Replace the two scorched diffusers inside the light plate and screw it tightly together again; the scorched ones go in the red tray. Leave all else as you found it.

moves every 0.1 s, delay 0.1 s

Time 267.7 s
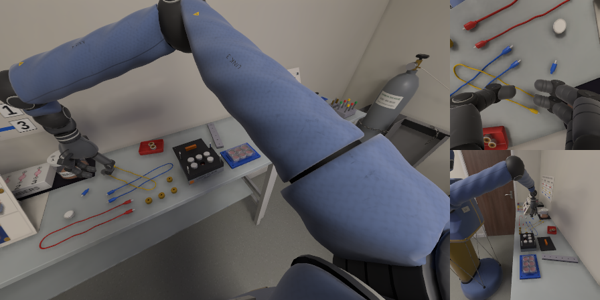C541 R374624355500600500400500498030t500473658i515525660m485526660e478505365

R477499452499504500500
R477501452500503500500
R479509457500504500500
R483517466500504500500e477517486
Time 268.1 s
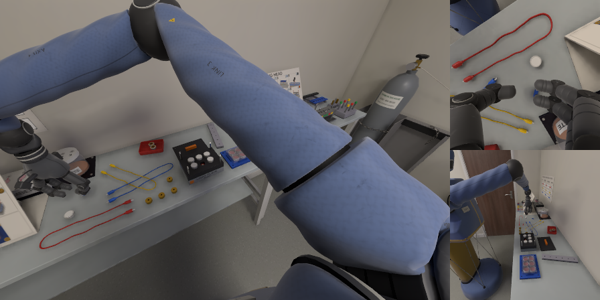C541 R363625334500600500400500504030t500473658i515525660m485526660e466508357

R491521481500503501500e486515493
R498518493500502501500
R501509499
hold
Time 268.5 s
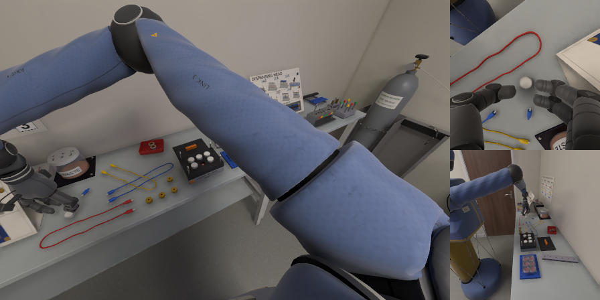C541 R359633325500600500400500509030t500473658i515525660m485526660e459514353

hold
R501499498
hold
hold
